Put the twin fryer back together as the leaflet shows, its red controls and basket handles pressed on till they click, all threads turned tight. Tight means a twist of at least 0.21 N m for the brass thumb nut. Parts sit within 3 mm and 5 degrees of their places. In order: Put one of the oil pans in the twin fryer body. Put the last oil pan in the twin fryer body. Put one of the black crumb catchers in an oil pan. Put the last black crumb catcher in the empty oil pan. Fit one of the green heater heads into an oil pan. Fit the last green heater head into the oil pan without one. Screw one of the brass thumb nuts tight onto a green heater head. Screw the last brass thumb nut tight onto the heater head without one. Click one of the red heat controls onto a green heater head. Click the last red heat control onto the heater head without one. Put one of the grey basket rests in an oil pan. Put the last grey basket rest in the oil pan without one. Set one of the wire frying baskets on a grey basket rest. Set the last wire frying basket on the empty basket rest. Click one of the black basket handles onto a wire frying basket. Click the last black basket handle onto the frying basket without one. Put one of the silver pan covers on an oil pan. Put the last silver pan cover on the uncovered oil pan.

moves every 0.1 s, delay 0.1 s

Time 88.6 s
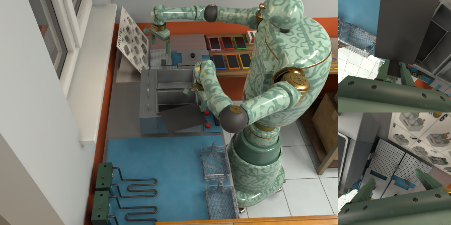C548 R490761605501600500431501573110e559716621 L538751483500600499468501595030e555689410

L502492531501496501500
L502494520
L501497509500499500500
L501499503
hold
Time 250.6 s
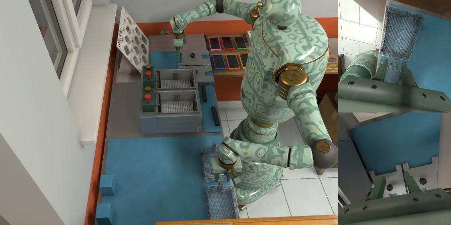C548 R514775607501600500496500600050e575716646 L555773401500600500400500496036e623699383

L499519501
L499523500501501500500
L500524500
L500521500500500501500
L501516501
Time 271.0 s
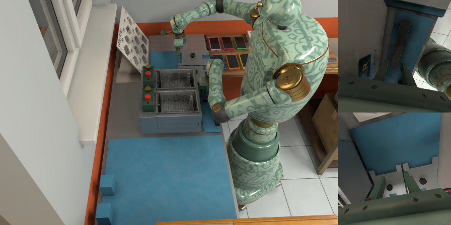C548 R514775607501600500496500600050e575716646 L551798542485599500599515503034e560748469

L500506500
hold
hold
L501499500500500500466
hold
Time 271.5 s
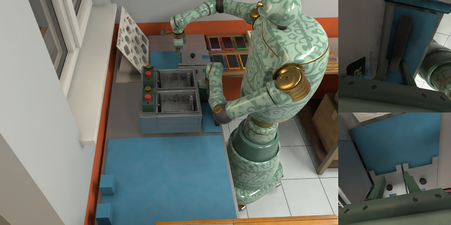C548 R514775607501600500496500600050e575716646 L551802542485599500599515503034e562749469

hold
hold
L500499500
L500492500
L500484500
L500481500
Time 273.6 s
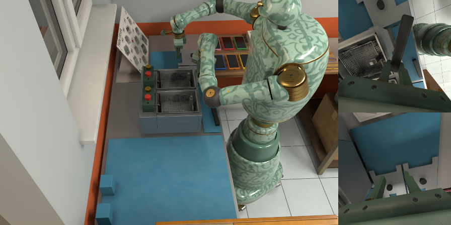C548 R514775607501600500496500600050e575716646 L541759546493600505581509442021e549726474

L477490507496545498500e497481513
L479495506497541499500e499488514
L482498506498536500500e501492513
L487501504498526500500e501494509
L492503502498517501500e501497506
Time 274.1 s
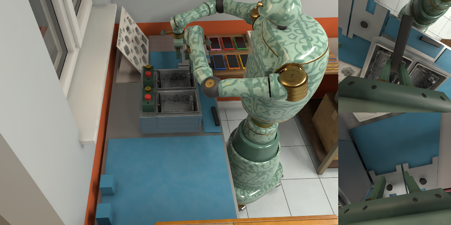C548 R514775607501600500496500600050e575716646 L530754549500600502520502402021e548719480

L496503501499509501500
hold
hold
hold
hold
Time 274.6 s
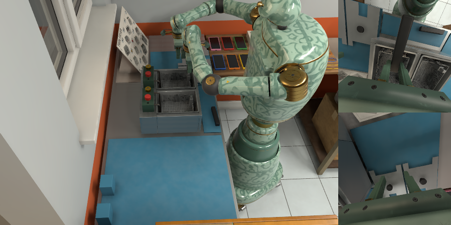C548 R514775607501600500496500600050e575716646 L528755550500600500503500400021e548718482

L500504500502500500500
L500508501503500501500
L500510500
L500508500
L501509500
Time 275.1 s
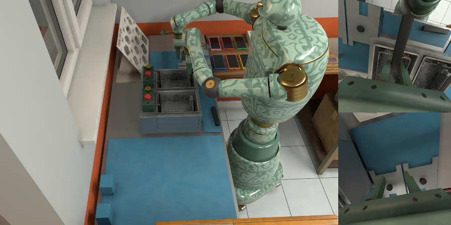C548 R514775607501600500496500600050e575716646 L527758550499600503504503400021e549721481

L501510500
L501511500
L500512500
L500511500
L500514500
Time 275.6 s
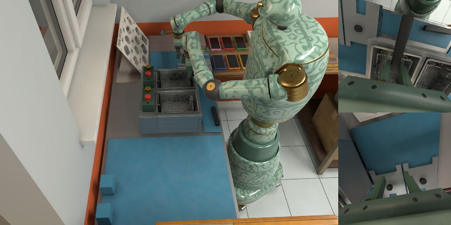C548 R514775607501600500496500600050e575716646 L528762550498600502504502400021e550725482

L500515500501500499500
hold
hold
L500509499
L500504499
L500500500
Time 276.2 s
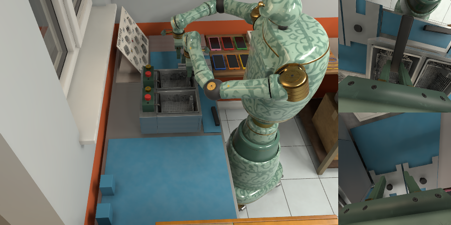C548 R515775607501600500496500600050e575716646 L528762550498600502504502400021e550725482

L500496500
hold
L501496500
hold
hold
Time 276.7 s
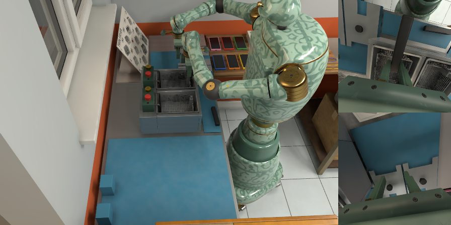C548 R514775607501600500496500600050e575716646 L528762550500600503504503400021e549724481

L500499499
L500500499
L501503499
L502503499500500501519
L501502499
hold
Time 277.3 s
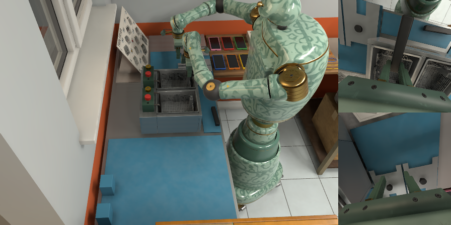C548 R514775607501600500496500600050e575716646 L528762550498600503503503400030e550725481

hold
L501496500
L501489500
L500480500
L500472500500500499500
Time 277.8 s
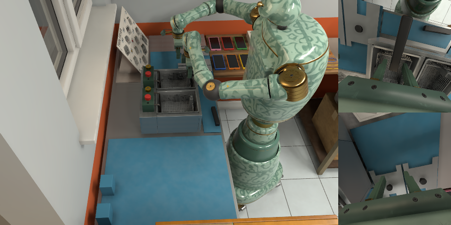C548 R514775607501600500496500600050e575716646 L528761550499600503504503400040e549723481

L501471499500498499494
L504478495500494499500e495485495
L509489487500489499500
L515500479500481500500
L520509470500473500500
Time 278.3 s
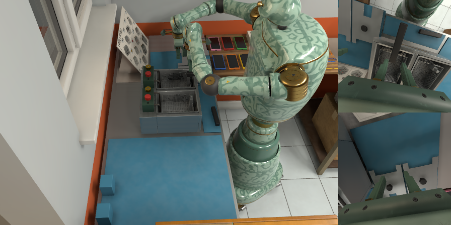C548 R514775607501600500496500600050e575716646 L529750548500600503512503401034e546715478

L526515463499466499500
L529519459499463498500
L529522459499462498500e501504456
L529525460500463498500
L528528461499464499500
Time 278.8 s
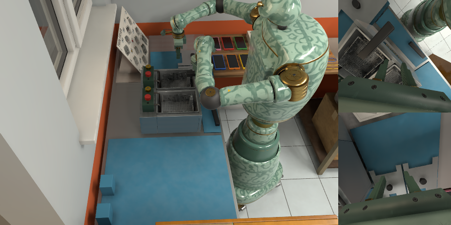C548 R514775607501600500496500600050e575716646 L542757530498600502564503423034e544715457

L527531462499465499500
L525536465499468498500e512518466
L523540468500471498500e515525469
L522541471500473499500e518528471
L520540473500475499500
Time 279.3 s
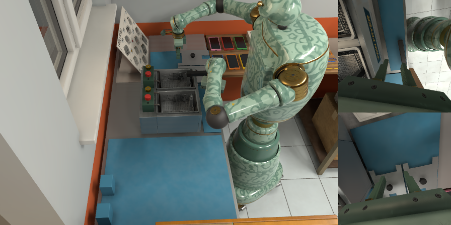C548 R514775607501600500496500600050e575716646 L555774511499600501596501473034e550722438

L518536476499478499500
L514529480499482499500
L510520486500487500500
L506512492500492500500
hold
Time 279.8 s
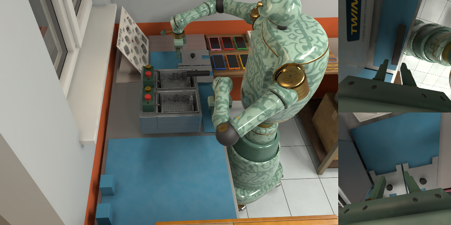C548 R514775607501600500496500600050e575716646 L563791500500600501600500509034e559733427

L501501499
hold
hold
L500506500
L499513500
L500519499
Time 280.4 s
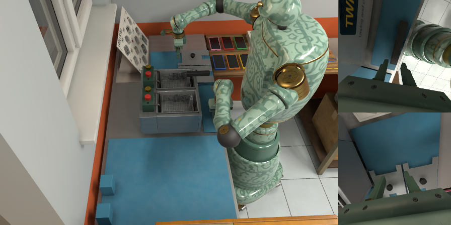C548 R514775607501600500496500600050e575716646 L564793499500600501599500512034e560734426

L500520499500501500500
L500517500
L501512500
L501507500
hold
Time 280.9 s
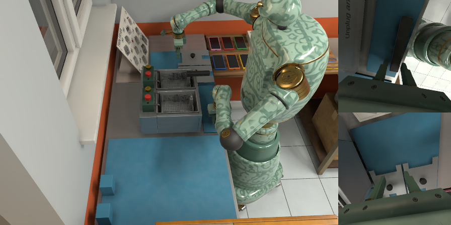C548 R514775607501600500496500600050e575716646 L563802499500600500599499511034e563739427

hold
L500499500500500500466
hold
hold
hold
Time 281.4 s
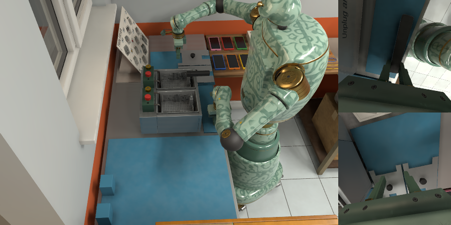C548 R514775607501600500496500600050e575716646 L563803499500600500599500511021e564740427

L501498500
L501491500
L500484500
L500482500
L500484500
L500490500e498497500
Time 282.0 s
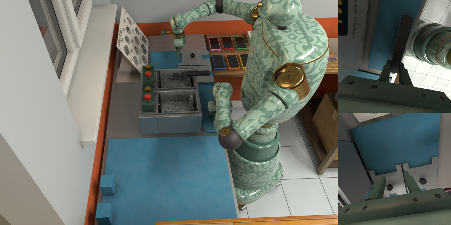C548 R514775607501600500496500600050e575716646 L564797499500600500599500511021e562737426

hold
L501499500
hold
L500498500
L499492500500502501500
L497482501500505501500
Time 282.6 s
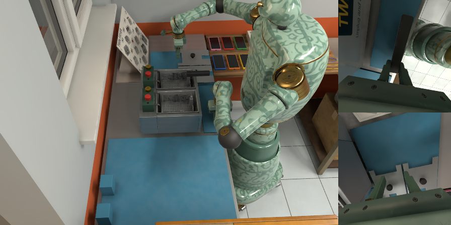C548 R514775607501600500496500600050e575716646 L563795499500600500599500511021e561736426

L492470503500512500500
L485460505500520499500
L478454506500530500500
L473453507500538500500e486472508
L472455508499541500500e488476509
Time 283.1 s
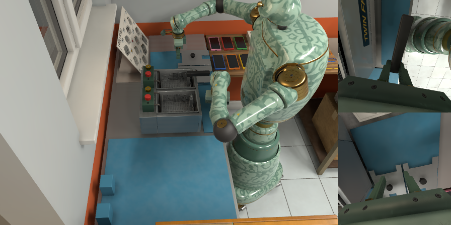C548 R514775607501600500496500600050e575716646 L557779501500600500598500482021e555724428

L473459508500539500500
L477469506500532501500
L482479504500524501500
L487485503500519500500
L488487504500518500500
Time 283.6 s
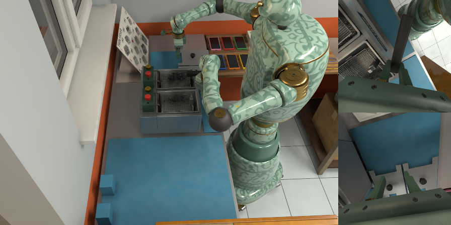C548 R514775607501600500496500600050e575716646 L545762504500600500572500431021e550714432

L484488504500523500500
L481488505500527501500e497504510
L482492505500525501500
L486496504500520500500
L487499503500518500500
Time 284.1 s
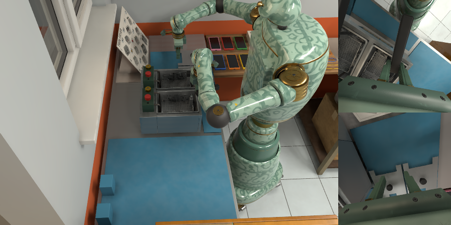C548 R514775607501600500496500600050e575716646 L536755506500600500535500406021e548715436

L488500503500518500500
L489501503500516501500
L491502503500513501500
L495502501500508500500
hold
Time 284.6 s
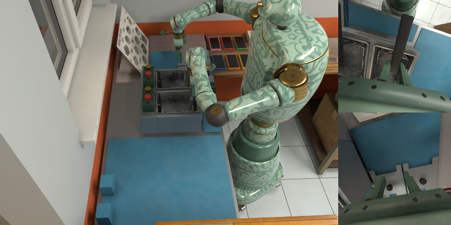C548 R514775607501600500496500600050e575716646 L530755508500600500506500400021e548718439

hold
hold
L499504501501500501500
L499509501
L499510500
L500509500500500501500
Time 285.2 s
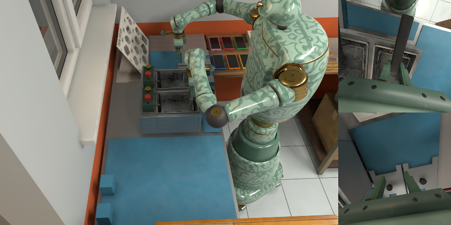C548 R514775607501600500496500600050e575716646 L529757508499600501503501400021e548720440

L500509500e504512502
L501510500
L501512500
L500512500
L500512500
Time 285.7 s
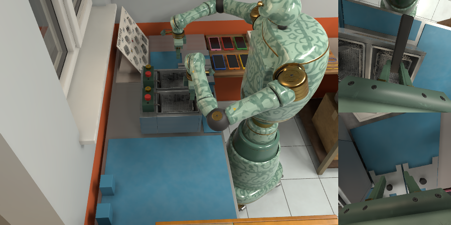C548 R514775607501600500496500600050e575716646 L529763508498600501503501400021e550726440

L500513500
L500514500
hold
hold
hold
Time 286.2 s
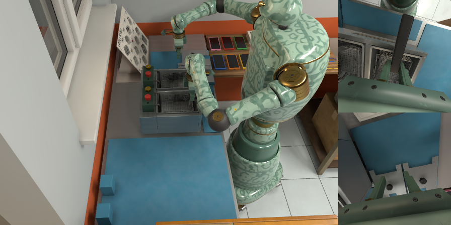C548 R515775607501600500496500600050e575716646 L529763508498600501504501400021e551726441

L500509500
L500504499
L500500500
L500496500
hold
L501496500
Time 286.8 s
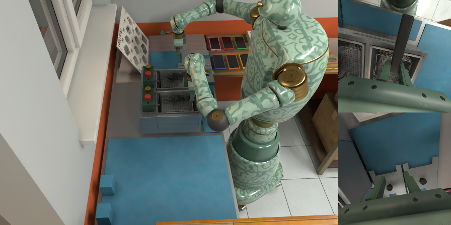C548 R514775607501600500496500600050e575716646 L529763508499600501503501400021e550726440

hold
hold
hold
R504502504500504500500 L500502499500499501500
R509505510500508500500 L501504499500499501519
R516509517500513500500 L501503500
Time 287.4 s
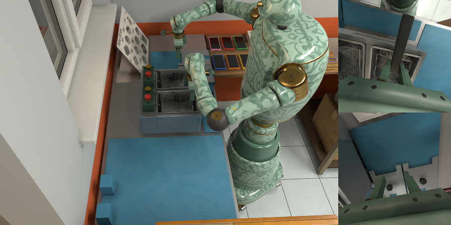C548 R515776608501600500497500600050e575716646 L529763508498600501504501400021e550725440

R521513523500518500500 L501500500
R525516528500523500500 L501493500
R529517532500526500500 L501484500
R530518534500527500500 L500475500
R530518534500526500500 L500470500500500500510
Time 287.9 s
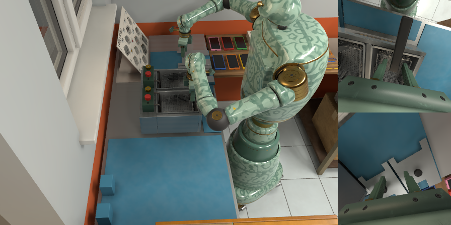C548 R524782618501600500527500596050e588713653 L529762508498600501504501400040e550723440

R526516530501523500500 L501475496e496482496
R522513524501519500500 L502484489
R516509517500514500500 L504496478500500499500
R511505511500509500500 L505503468
R505502505 L508511458
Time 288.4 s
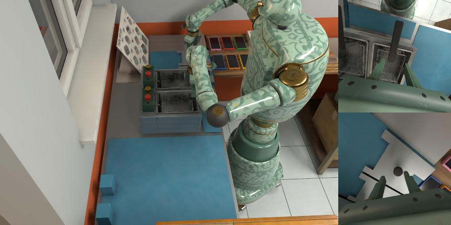C548 R538790634501600501565499576050e600708658 L530751504498600501504501400050e549715435

R502500502500501500500 L509515452
L509519450e530520459
L509522451
L509524452
L509524452
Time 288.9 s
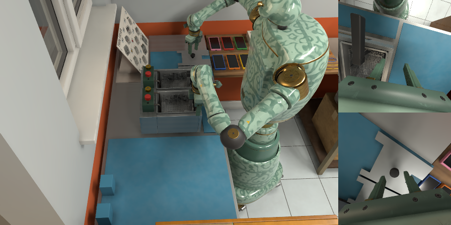C548 R539791636501600500567499574050e601707658 L534759480498600501504501400050e562723415

L509524452499500499500
L508524453
L507522458e538510478
L507518464
L505513473
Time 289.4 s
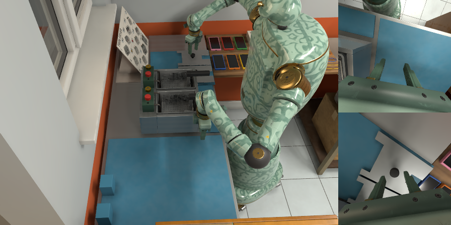C548 R539791636501600500567499574050e601707658 L538771456499600501504501400050e583730400

L503508482
L501504491
hold
hold
hold
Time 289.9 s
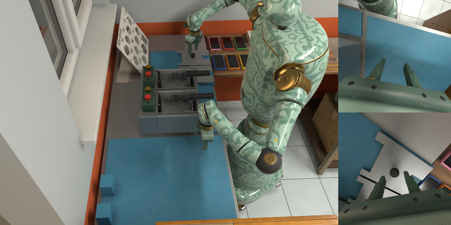C548 R539791636501600501567499574050e601707658 L540775448499600501504501400050e591730396

R500506499500501500500 L501500500
R501513499
R501519499
R501520500
R500517499
R500512500
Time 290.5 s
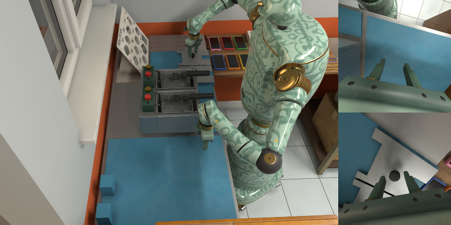C548 R539798635501600500568499573050e599710657 L540775448499600501504501400050e591730396

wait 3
R501500500500500500460
R500500500500500500460
R500500500500500500460
hold
hold
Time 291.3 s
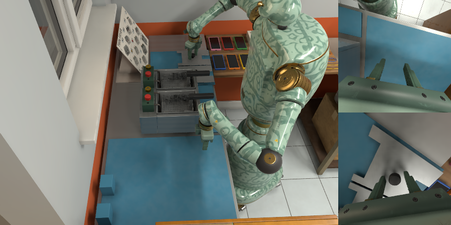C548 R539801636501600501568499573050e598711657 L540775448499600501504501400050e591730396

hold
R501499500500500500471
hold
R500495500
R500488500
R500482500
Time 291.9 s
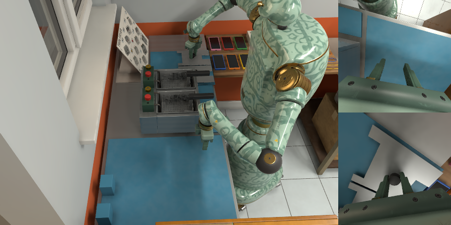C548 R539801636501600501568499573029e599711657 L540775448499600501504501400050e591730396

R500481500
R500485500
hold
R501497500
hold
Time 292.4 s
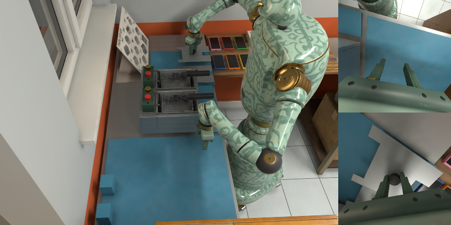C548 R539794635501600500568499573029e600708658 L540775448499600501504501400050e591730396

hold
R498495494
R495489487
R491481477
R489476470
R487471463
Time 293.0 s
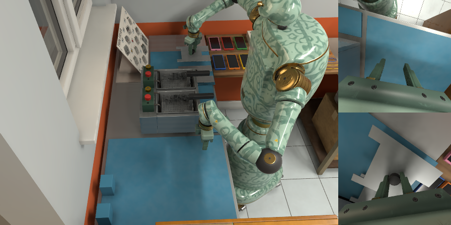C548 R537789631501600501568499573029e599709657 L540775448499600501504501400050e591730396

R486468460
R485467458
R485467459
R485467458
R485467458
